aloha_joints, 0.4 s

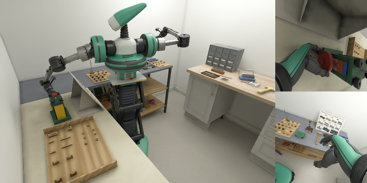R joints 73 109 -64 108 120 -61 -2, 370 -444 1242, -3 34 -94, 100 8 0, 72, tips 15 3 124, 24 91 126, 6 90 125, -10 41 66, -21 39 60. L joints 16 74 -56 55 101 -98 -58, 89 574 919, -96 5 -29, -18 68 71, 76, tips 14 4 125, 22 -88 126, 6 -87 126, -10 -43 56, -22 -42 51. Torso joints 418. Base. Camera -1166 377 1631, 81 -34 -48, -38 -92 2
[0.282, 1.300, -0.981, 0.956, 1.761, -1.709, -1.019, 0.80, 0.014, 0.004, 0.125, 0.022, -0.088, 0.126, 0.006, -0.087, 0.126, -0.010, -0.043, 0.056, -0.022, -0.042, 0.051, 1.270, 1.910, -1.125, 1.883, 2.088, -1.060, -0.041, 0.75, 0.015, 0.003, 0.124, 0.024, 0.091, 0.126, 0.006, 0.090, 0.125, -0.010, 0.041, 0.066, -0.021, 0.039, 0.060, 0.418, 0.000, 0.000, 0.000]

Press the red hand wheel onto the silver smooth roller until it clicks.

[0.260, 1.318, -0.982, 0.983, 1.780, -1.692, -1.013, 0.64, 0.016, -0.031, 0.125, 0.021, -0.070, 0.125, 0.005, -0.069, 0.123, -0.011, -0.043, 0.055, -0.022, -0.042, 0.051, 1.270, 1.911, -1.125, 1.884, 2.090, -1.060, -0.043, 0.76, 0.015, 0.003, 0.124, 0.024, 0.091, 0.126, 0.007, 0.091, 0.125, -0.010, 0.041, 0.066, -0.021, 0.039, 0.059, 0.418, 0.000, 0.000, 0.001]
